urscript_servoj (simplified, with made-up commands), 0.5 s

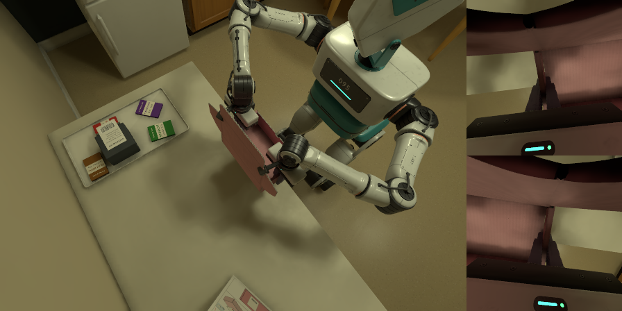R joints 116 27 -104 86 113 -89 57, 491 -121 899, 0 1 -100, -1 -100 -1, 9. L joints 101 25 -83 84 -81 103 -120, 493 109 900, 0 0 -100, -1 -100 0, 9. Torso joints 208. Base. Camera 796 249 1808, -23 -31 -92, -82 58 1
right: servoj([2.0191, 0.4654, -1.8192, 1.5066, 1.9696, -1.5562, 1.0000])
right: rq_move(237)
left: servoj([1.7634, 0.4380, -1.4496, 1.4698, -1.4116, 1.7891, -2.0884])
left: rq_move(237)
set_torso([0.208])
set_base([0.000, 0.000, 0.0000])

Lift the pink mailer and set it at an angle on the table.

right: servoj([2.0192, 0.4590, -1.8192, 1.5050, 1.9695, -1.5574, 1.0053])
right: rq_move(255)
left: servoj([1.7629, 0.4412, -1.4493, 1.4704, -1.4114, 1.7886, -2.0862])
left: rq_move(255)
set_base([0.022, 0.002, 0.1470])
